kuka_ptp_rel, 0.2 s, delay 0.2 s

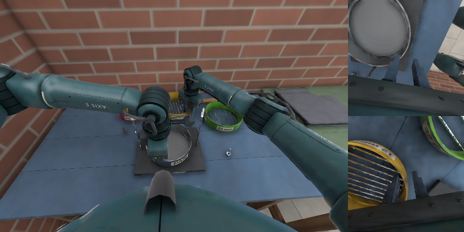R joints 69 9 -68 45 -117 88 -102, 602 -116 40, -1 0 -100, -71 -70 1, 28. L joints 91 20 -98 118 -94 84 8, 329 22 130, 2 1 -100, -100 1 -2, 28. Torso joints 358. Base. Head -4 46. Camera 110 -6 527, 69 -5 -72, -7 -100 0

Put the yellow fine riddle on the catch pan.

R: PTP_REL {A1 0.02, A2 -0.05, A3 -0.01, A4 -0.11, A5 0.01, A6 -0.02, A7 -0.05}
L: PTP_REL {A1 1.82, A2 8.30, A3 1.81, A4 1.87, A5 2.87, A6 1.82, A7 -6.48}
